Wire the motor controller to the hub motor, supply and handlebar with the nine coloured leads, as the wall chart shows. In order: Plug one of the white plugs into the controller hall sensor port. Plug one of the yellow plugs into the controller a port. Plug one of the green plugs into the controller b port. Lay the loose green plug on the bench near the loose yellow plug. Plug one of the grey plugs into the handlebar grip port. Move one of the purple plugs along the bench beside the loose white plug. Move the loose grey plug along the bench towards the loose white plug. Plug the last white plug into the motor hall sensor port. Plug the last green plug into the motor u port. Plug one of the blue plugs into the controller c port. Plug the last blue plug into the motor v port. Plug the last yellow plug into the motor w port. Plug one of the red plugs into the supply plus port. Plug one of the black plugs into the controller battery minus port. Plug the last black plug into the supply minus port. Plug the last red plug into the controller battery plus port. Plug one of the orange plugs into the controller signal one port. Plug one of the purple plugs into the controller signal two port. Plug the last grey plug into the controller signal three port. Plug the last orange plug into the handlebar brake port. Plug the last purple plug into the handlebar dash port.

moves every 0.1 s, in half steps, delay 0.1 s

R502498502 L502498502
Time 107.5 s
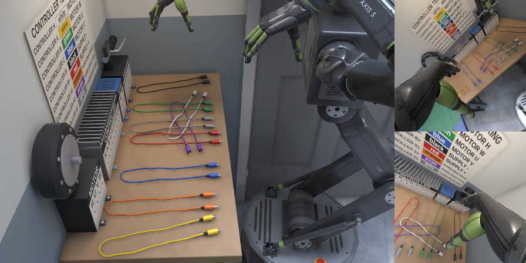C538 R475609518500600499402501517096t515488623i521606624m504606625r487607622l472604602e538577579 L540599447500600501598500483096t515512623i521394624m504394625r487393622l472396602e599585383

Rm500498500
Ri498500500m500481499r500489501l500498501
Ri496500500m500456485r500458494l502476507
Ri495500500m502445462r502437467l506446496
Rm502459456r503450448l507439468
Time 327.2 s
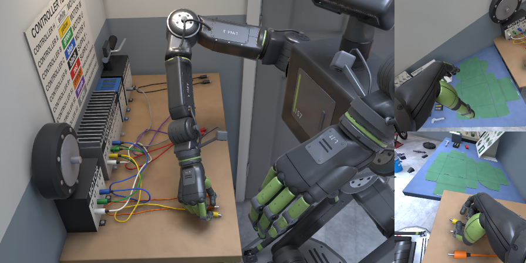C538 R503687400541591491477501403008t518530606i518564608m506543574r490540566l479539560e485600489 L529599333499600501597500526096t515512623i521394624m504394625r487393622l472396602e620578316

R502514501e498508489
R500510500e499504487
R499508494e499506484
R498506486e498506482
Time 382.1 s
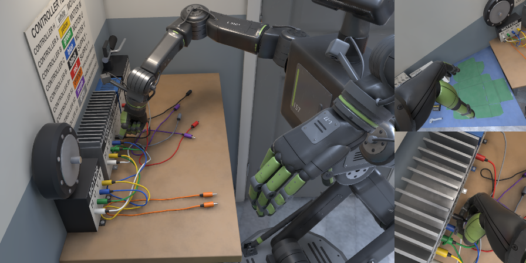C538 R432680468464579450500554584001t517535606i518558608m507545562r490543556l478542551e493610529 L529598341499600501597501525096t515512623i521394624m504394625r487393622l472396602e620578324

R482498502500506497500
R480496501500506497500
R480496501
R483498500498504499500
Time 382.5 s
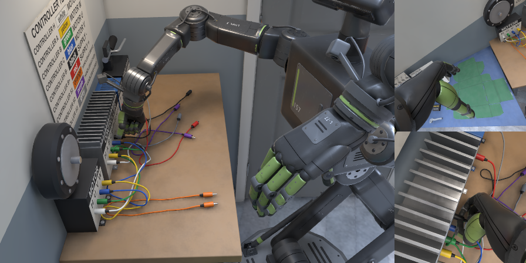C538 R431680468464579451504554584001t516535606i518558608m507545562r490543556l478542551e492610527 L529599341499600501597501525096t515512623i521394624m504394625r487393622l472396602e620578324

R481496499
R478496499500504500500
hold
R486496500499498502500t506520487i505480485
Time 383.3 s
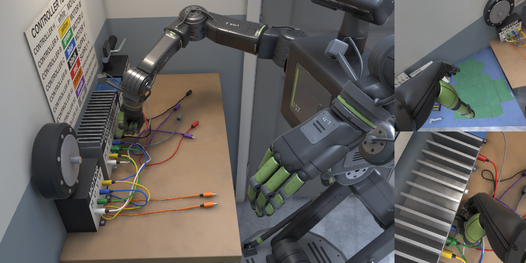C538 R431680468463578450500554584001t516535606i518558608m507545562r490543556l478542551e492610528 L529599341499600501597500525096t515512623i521394624m504394625r487393622l472396602e620578324

hold
Rt504519488i504482487
Rt503515491i503485490r500500499
Rt502510494i502489493m500501499l500500499 E498500
Rt502509495i502490494 E482502
Rl501500500 E453505
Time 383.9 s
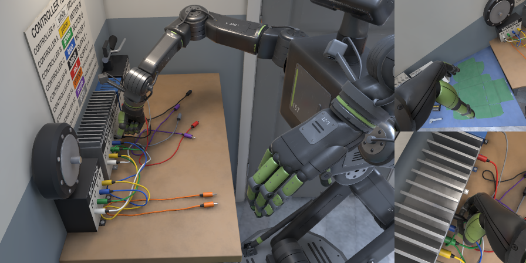C538 R431680468463578450500554584001t516535606i518558609m507545562r490543555l478542550e493610529 L529599341499600501597500525096t515512623i521394624m504394625r487393622l472396602e620578324

Rm500500501 E419508
R502498501 E392510
E380511
E387511
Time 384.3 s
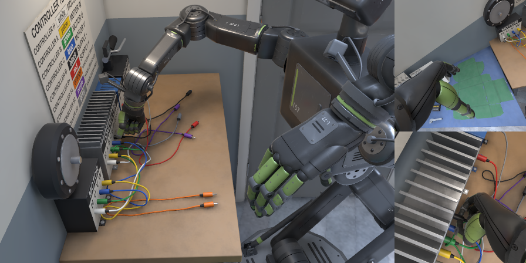C538 R431680468463578450500554584002t517535606i520558609m507546562r490543555l478542550e493610529 L529599341499600501597500525096t515512623i521394624m504394625r487393622l472396602e620578324

E411509
E446506
hold
hold
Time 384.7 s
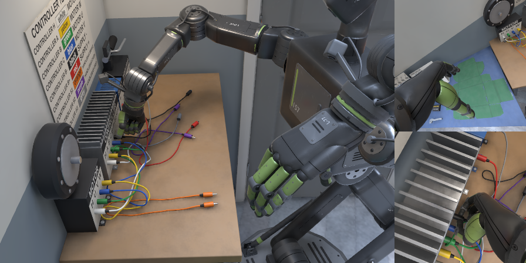C538 R431680468463578450500554584002t517535606i520558609m507546563r490543555l478542550e493610529 L529599341499600501597500525096t515512623i521394624m504394625r487393622l472396602e620578324

hold
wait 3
Rt500507497i500492496
R502496504t500502499i500498499
R510480513t500499500i500501500
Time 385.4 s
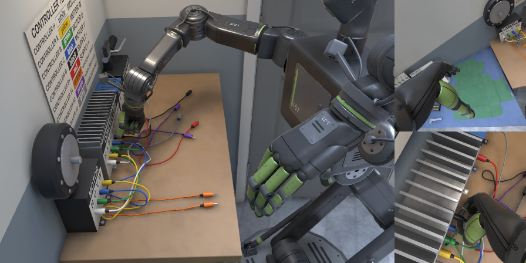C538 R431680468463578450500554584002t516535606i519558609m507546563r490543555l478542550e493610529 L529599341499600501597500525096t515512623i521394624m504394625r487393622l472396602e620578324

R519462528500502500500t501496501i501504500
R534442546504516500500t500494501i500507499r500500501
R546432561510532499500t500492500i499510499m500499505r500500503l500499503
R553432574514546498500i498507499m500498507r500499504l501497504
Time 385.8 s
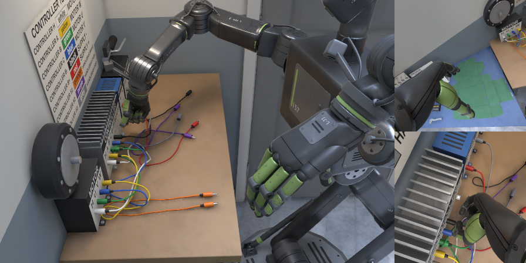C538 R437669477458580457510551585011t517529607i519565608m507545564r490543556l478542551e498606536 L529599341499600501597500525096t515512623i521394624m504394625r487393622l472396602e620578324

R556442582516558498500m500498507r500498506l500499504e525468527
R558458584518564496500m500500506r500499503l500499503
R559474586519566494500i499500500m500500505r500497504
R556490584517566490500r500498503l500500502
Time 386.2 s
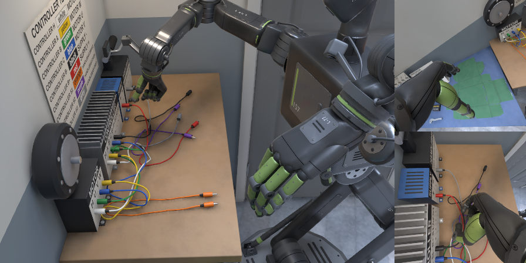C538 R449659496448584488548541578015t517526606i518568608m507544573r490541562l478540555e503601542 L529599341499600501597500525096t515512623i521394624m504394625r487393622l472396602e620578324

R552498580517566488500r500499503l500500502
R552506578514566486500e512498513
R552510576514566486500r500501502l500500502e514492512
R550512577512566484500e516502518
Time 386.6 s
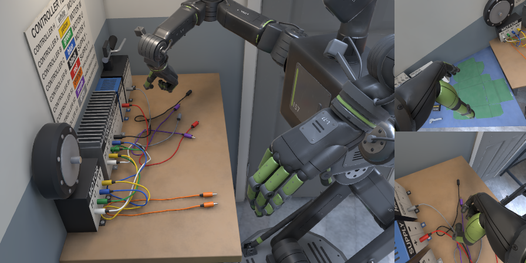C538 R461660514458588521583528549015t517526606i517568608m507544574r490540565l478540558e506601545 L529599341499600501597500525096t515512623i521394624m504394625r487393622l472396602e620578324

R550516579510566483500e519516524
R550520581506566481500l501499501e526522531
R550524583504566481500e530526535
R552536584502564482500e535528536
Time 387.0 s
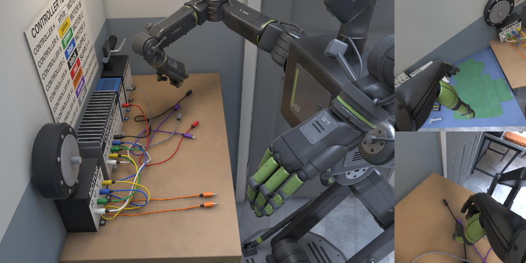C538 R473665532486591540599514503015t517526606i517568608m507544574r490540566l479539559e511605552 L529599341499600501597500525096t515512623i521394624m504394625r487393622l472396602e620578324

R552550582502560482500e536530534
R542568567500554484500e525534523
R530582549498546486500
R515576526499530492500
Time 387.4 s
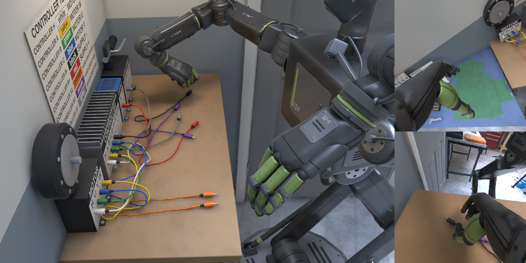C538 R483679547514591540593501463015t517526606i517568608m507544574r490540566l479539559e516612557 L529598342499600501597501525096t515512623i521394624m504394625r487393622l472396602e620578324

R505556509500514498500
R502528500
hold
hold
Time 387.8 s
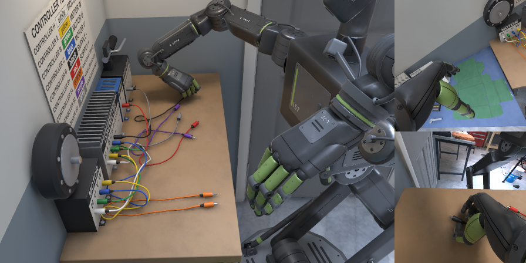C538 R484687549518590539590500457015t517526606i517568608m507544574r490540566l479539559e515615556 L529599342499600501597500525096t515512623i521394624m504394625r487393622l472396602e620578324

R502498500
hold
hold
hold
R502498500
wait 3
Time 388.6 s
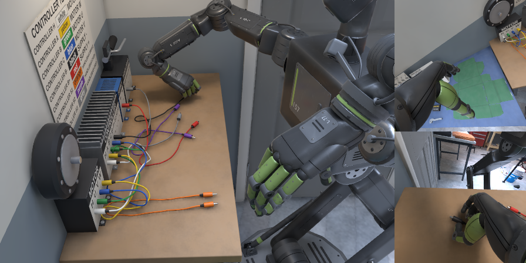C538 R484687549517591539591501458015t517526606i517568608m507544574r490540566l479539559e515615556 L529599342499600501597500525096t515512623i521394624m504394625r487393622l472396602e620578324

R500512502500506498500t501505500i501495500
R502524502500512498500
R502524502i501495500
R500516500i500495500
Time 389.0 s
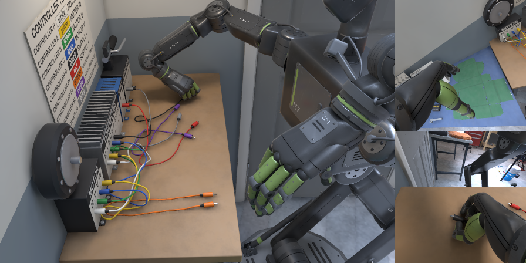C538 R484691549521590538588500453008t517530606i518564608m507544574r490540566l479539559e514616555 L529599342499600501597500525096t515512623i521394624m504394625r487393622l472396602e620578324

Rt500501500i500495500
Rt500502500i500495500
R502500500t500503500i501495500
Rt500504500i501495500
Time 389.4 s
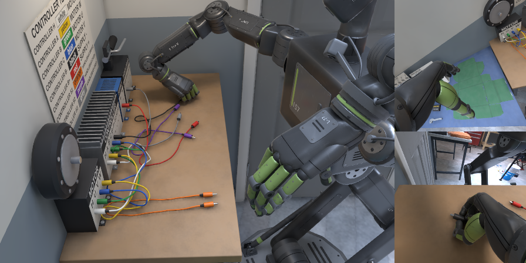C538 R484692549520590538588500453004t518532606i518558608m507544574r490540566l479539559e513616555 L529599342499600501597500525096t515512623i521394624m504394625r487393622l472396602e620578324

Rt500501499i501498499
Rt500506497i501494496m500500497r500500497l500500498
Rt501511494i502490493
Rt501507497i501493496m500500497l501500497
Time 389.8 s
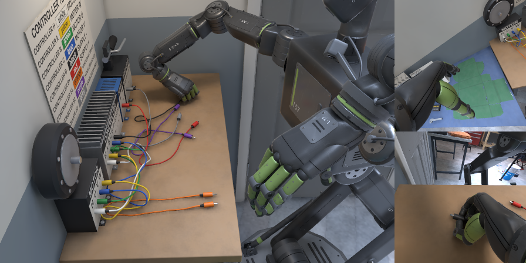C538 R484693549520590538588500453002t518534606i519557607m507544572r491540564l479539558e513616555 L529599342499600501597500525096t515512623i521394624m504394625r487393622l472396602e620578324

R502494500t500505498i500495497m500500497r500500497
R498474502t500506497i500493496m500500497l501501498
R493452505500494502500i501492496m500500497r499500497l500500498
R478436515501474506500t501509496i502490496m500500497r499500497l500500498
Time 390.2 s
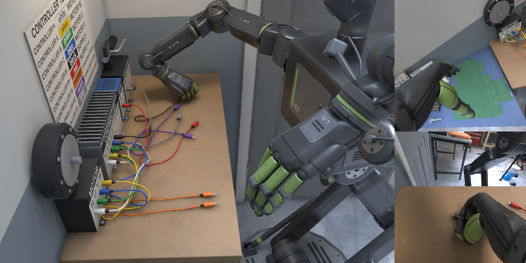C538 R483688550519591538589500455001t518534606i518557607m507544568r490540561l479540555e515615556 L529599342499600501597500525096t515512623i521394624m504394625r487393622l472396602e620578324

R461434525503452510500t501510496i502489495m500500497l500500498
R449444526503440512500t501510495m500500497r500501497l500501498
R442458521504434514500t501512493i502487492m500500497l500501498e498478496
R440468505502432514500t502515492i503486491m500501498e495478495
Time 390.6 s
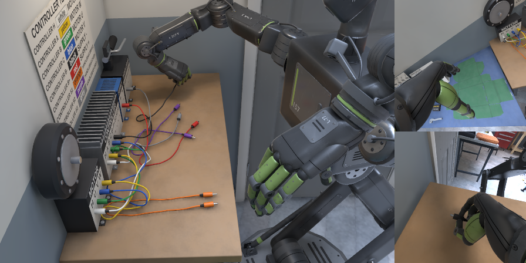C538 R472676555494591542599509494001t518534606i519557608m507544564r490541558l479540552e515611556 L529598342499600501597500525096t515512623i521394624m504394625r487393622l472396602e620578324

R444476487499432512500t502516491i503484490r500501499l500501499
R448482472497432512500t503518489i501482488m500501499
R452486466496432515500t502515492i502486491m500501499r500501499l500501499
R457488461495432513500t502510495i502490495m500501498r500501498l500501499
